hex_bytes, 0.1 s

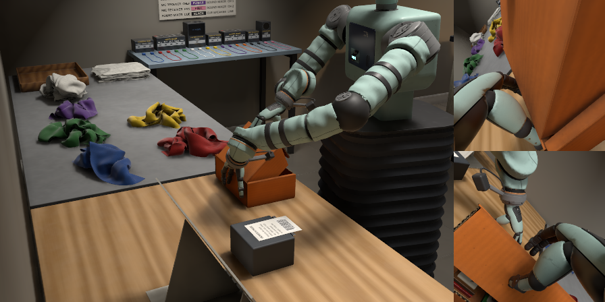R 104 527 1428, -16 98 -7, -90 -18 -39, 45, tips 12 9 105, 17 67 105, 4 66 105. L 10 645 1341, 0 100 0, 41 0 -91, 81, tips 12 11 103, 18 -89 104, 3 -90 105. Base. Camera 686, -1 37 93, 100 2 0

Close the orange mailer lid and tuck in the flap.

7FC7CD86075C8008049F880B80C7FE80080080080080080080080080080080080001D800800800800800800800800800800800800
